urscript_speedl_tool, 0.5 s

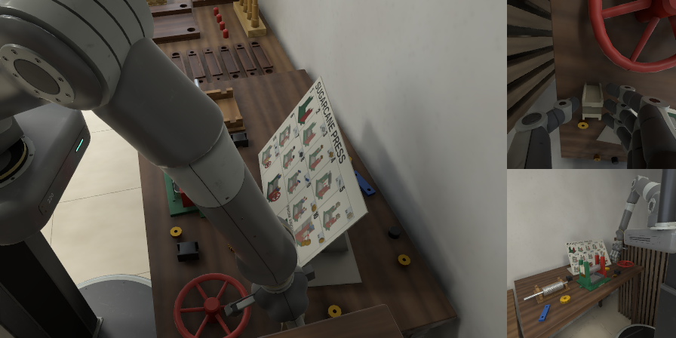R 73 797 355, 19 98 8, -35 -1 94, 44, tips 0 -34 176, 30 33 178, 0 33 179, -30 32 178. Base. Camera 845, 0 73 69, 100 0 0

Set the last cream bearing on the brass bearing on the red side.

speedl(in_tool([0.000, 0.000, 0.001, 0.00, 0.00, 0.00]), a=5)
rq_move(200)
set_thumb([0.000, 0.010, 0.000])
set_index([0.000, -0.010, 0.000])
set_middle([0.000, -0.012, -0.002])
set_ring([0.000, -0.008, 0.000])
set_base([0.000, 0.000, 0.000])
